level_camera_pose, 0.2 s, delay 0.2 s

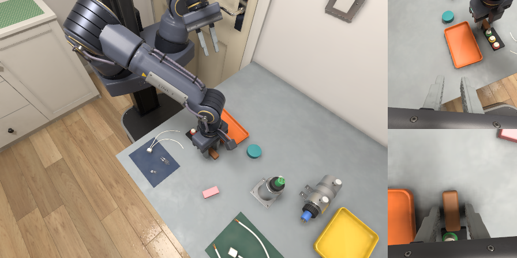R 66 621 290, 9 99 -10, -75 0 -66, 37. L 61 413 551, 34 81 -48, -94 24 -26, 24. Camera 1476, 1 85 52, 100 -1 0
R517655322509599490425500434037 L515603388534581452406524474024

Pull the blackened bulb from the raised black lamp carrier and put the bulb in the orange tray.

R517655322509599490425500434000
